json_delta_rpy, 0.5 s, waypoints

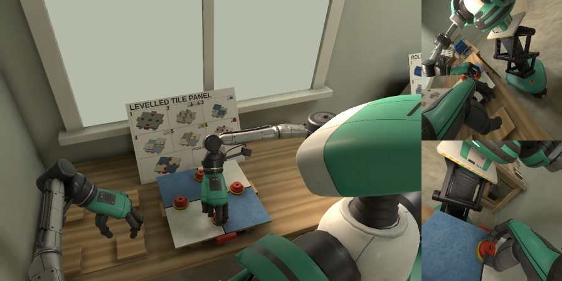R 396 60 79, 1 -1 -100, -88 48 -1, 26, tips 15 26 125, 24 66 125, 6 67 126, -10 40 66, -21 39 60. L 439 340 157, 1 1 -100, 44 90 1, 42, tips 15 -18 124, 24 -75 126, 6 -75 125, -10 -40 66, -21 -39 60. Base. Camera -77 410 798, 66 -45 -60, -56 -83 0

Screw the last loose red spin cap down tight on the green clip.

{"right": {"position": {"x": -0.3, "y": 0.3, "z": -0.3}, "rotation": {"roll": 0.1, "pitch": 0.0, "yaw": -26.5}, "grip": 0.11, "thumb": {"thumb_x": 0.2, "thumb_y": 4.0, "thumb_z": -1.5}, "index": {"index_x": -0.3, "index_y": -7.7, "index_z": -0.8}, "middle": {"middle_x": 0.1, "middle_y": -4.9, "middle_z": -1.6}, "ring": {"ring_x": 0.0, "ring_y": 0.1, "ring_z": 0.1}, "little": {"little_x": 0.3, "little_y": -0.2, "little_z": 0.1}}, "left": {"position": {"x": -0.2, "y": 0.0, "z": 0.0}, "rotation": {"roll": -0.1, "pitch": 0.5, "yaw": -0.1}, "grip": 0.43, "thumb": {"thumb_x": -0.6, "thumb_y": 0.0, "thumb_z": 0.1}, "index": {"index_x": 0.0, "index_y": 0.1, "index_z": 0.0}, "ring": {"ring_x": -0.1, "ring_y": -0.7, "ring_z": -0.7}, "little": {"little_x": 0.3, "little_y": 0.1, "little_z": 0.0}}, "base": {"forward": -0.2, "left": -0.2, "turn_left": 0.0}}
